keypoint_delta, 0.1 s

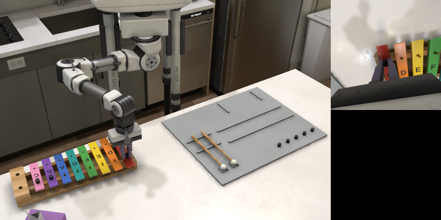R -147 961 1044, -2 100 1, -90 -1 -43, 13. Base. Camera 1041, 0 59 81, 100 0 0

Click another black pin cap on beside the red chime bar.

R500506500488500494512500506
